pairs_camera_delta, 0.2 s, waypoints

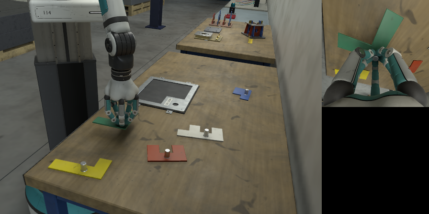R -127 42 866, -5 88 47, 67 38 -63, 11, tips 0 -13 147, 13 -4 146, 8 11 147, -8 11 147, -12 -4 146. Base. Camera 519, 6 -88 -48

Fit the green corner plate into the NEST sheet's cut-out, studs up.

position x=+5 y=-38 z=+15 rotation rx=-0.4 ry=+9.0 rz=+4.4 grip=+14 thumb thumb_x=+0 thumb_y=+27 thumb_z=-20 index index_x=-35 index_y=+12 index_z=-31 middle middle_x=-23 middle_y=-31 middle_z=-32 ring ring_x=+23 ring_y=-31 ring_z=-32 little little_x=+33 little_y=+11 little_z=-30
